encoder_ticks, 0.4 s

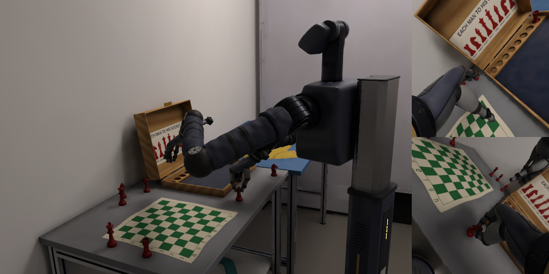R joints 55 -2 -92 110 20 -84 66, 327 190 53, 4 4 -100, 74 67 6, 0, tips 15 36 124, 16 58 125, 7 44 68, -10 40 60, -21 39 54. L joints 46 62 -42 115 50 -77 43, 538 302 152, 0 0 -100, -100 0 0, 96, tips 15 12 123, 21 -106 124, 4 -106 125, -13 -107 122, -28 -104 102. Torso joints 683. Base. Camera -555 1191 608, 71 -67 -24, -69 -72 -4
2677,2024,999,3301,2276,1092,2795,0,15,36,124,16,58,125,7,44,68,-10,40,60,-21,39,54,2566,2749,1570,3359,2617,1173,2536,96,15,12,123,21,-106,124,4,-106,125,-13,-107,122,-28,-104,102,683,0,0,2048

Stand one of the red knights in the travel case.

2756,2029,1063,3340,2371,1036,2806,0,17,52,118,19,42,119,7,44,64,-10,42,57,-21,40,52,2568,2748,1570,3358,2617,1171,2536,96,15,12,123,21,-106,124,4,-106,125,-13,-107,122,-28,-104,102,682,0,0,2048
